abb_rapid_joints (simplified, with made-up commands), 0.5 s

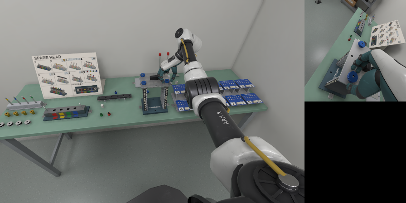R joints 66 29 40 50 -104 -78, 585 -412 243, 0 0 -100, 41 91 0, 33, tips 15 22 124, 23 71 126, 6 71 125, -10 40 66, -21 39 59. Torso joints 413. Base. Head -28 45. Camera 68 -43 713, 62 -33 -71, -47 -88 0
MoveAbsJ [66.3,28.7,40.1,50.2,-103.5,-77.8], v10, fine, tool0;
g_MoveTo 33.2;
Set_thumb [15.1,22.3,124.2];
Set_index [23.4,70.6,125.8];
Set_middle [5.9,70.6,125.2];
Set_ring [-9.6,39.8,66.3];
Set_little [-21.0,38.7,59.2];
Set_torso [412.6];
Set_base [0.0,0.0,0.0];
Set_head [-27.9,45.1];

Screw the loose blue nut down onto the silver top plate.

MoveAbsJ [65.5,28.8,41.5,50.6,-103.4,-76.4], v20, fine, tool0;
g_MoveTo 22.0;
Set_thumb [15.1,27.3,124.2];
Set_index [23.4,62.6,124.8];
Set_middle [5.9,65.6,125.2];
Set_ring [-9.7,39.8,66.4];
Set_little [-20.5,38.9,58.7];
Set_base [-0.1,0.0,0.0];
